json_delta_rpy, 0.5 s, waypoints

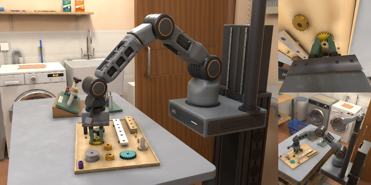R 583 102 31, 0 0 -100, 97 -26 0, 22. Base. Camera 804 1060 439, -36 -90 -24, -93 38 0

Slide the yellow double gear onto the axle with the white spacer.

{"arm": {"position": {"x": -16.1, "y": -47.5, "z": 40.9}, "rotation": {"roll": -0.4, "pitch": -0.3, "yaw": 0.0}, "grip": 0.00}}
